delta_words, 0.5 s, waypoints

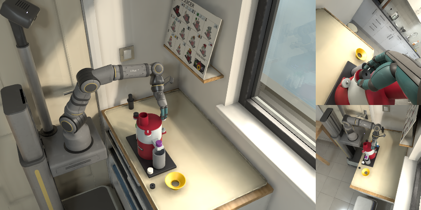R 20 943 1118, 0 100 0, 21 0 -98, 26, tips 14 21 105, 18 59 105, 4 60 105. Base. Camera 1177, 0 62 78, 100 0 0

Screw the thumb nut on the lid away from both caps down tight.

R left 2 down 1 ccw 64 open 2t499498500i500501500m500500500
